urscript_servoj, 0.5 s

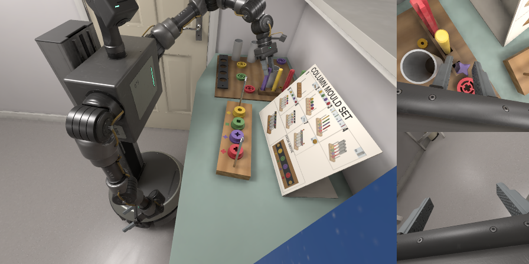R joints -2 6 -22 34 -67 -106 79, 16 -327 367, -71 -60 -37, -47 79 -39, 110. L joints 129 42 -125 91 -50 23 -74, 642 299 998, 38 -32 -87, -65 -76 0, 34. Torso joints 584. Base. Camera 447 -599 1487, -11 66 -74, 98 18 2
servoj([-0.0342, 0.1053, -0.3835, 0.5970, -1.1679, -1.8502, 1.3827]) # right
rq_move(0) # right
servoj([2.2590, 0.7346, -2.1812, 1.5860, -0.8793, 0.4100, -1.2903]) # left
rq_move(176) # left
set_torso([0.584])
set_base([0.000, 0.000, 0.0000])

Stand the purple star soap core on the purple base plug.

servoj([-0.0344, 0.1057, -0.3844, 0.5973, -1.1675, -1.8491, 1.3826]) # right
servoj([2.2755, 0.7275, -2.1782, 1.5728, -0.8943, 0.4297, -1.2928]) # left
rq_move(225) # left
set_base([0.000, 0.000, 0.0003])
